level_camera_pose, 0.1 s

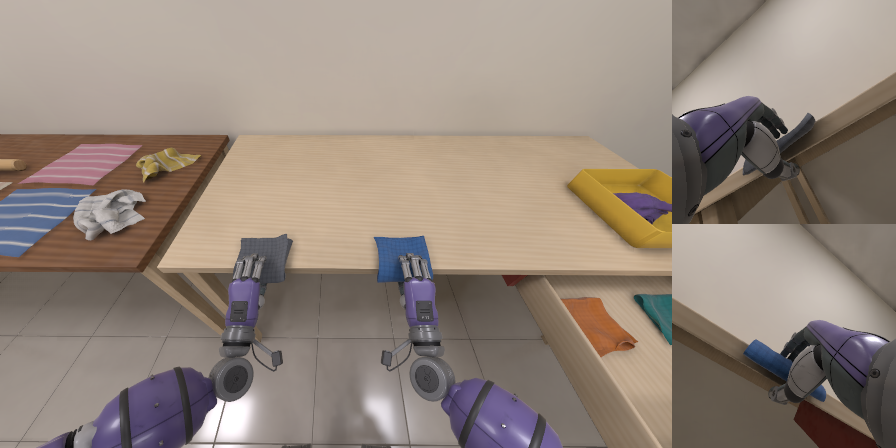R 167 498 289, 0 42 91, 0 -91 42, 52, tips 15 14 124, 21 81 125, 4 82 125, -13 81 122. L -185 500 289, 0 43 91, 0 91 -43, 53, tips 15 -13 125, 21 -81 125, 4 -81 125, -13 -81 121. Base. Head 0 48. Camera 1291, 0 74 67, 100 0 0
R542624322500542591500409542052t500500500i500500500m500500500r500500500 L454625322500543591500591457053t500500500i500500500m500500500r500500500 B500500500 E500500

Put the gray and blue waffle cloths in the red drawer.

R542624322500542591500409542046t500503500i500497500m500497500r500496500 L454624322500542591500591458046t500497500i500503500m500503500r500504500
